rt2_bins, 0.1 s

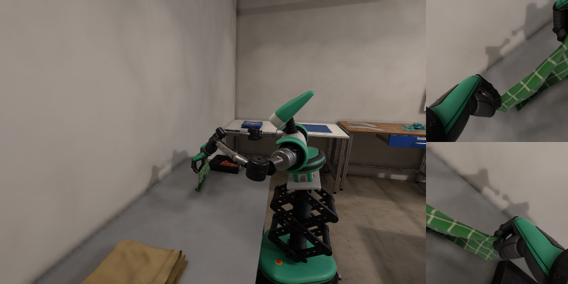R 635 105 137, 1 1 -100, 99 15 1, 0, tips 15 48 121, 21 59 125, 4 57 124, -12 53 122, -28 55 109. L 579 320 145, 2 1 -100, -99 -14 -2, 0, tips 16 -49 121, 17 -61 126, 4 -55 124, -13 -52 122, -27 -53 110. Base. Camera 23 1377 681, 38 -88 -29, -92 -40 -1

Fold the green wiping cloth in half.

0 127 128 128 128 128 129 255 128 128 128 128 128 128 128 128 128 128 128 128 128 128 128 126 128 128 128 128 129 255 128 128 128 128 128 128 128 128 128 128 128 128 128 128 128 128 128 128
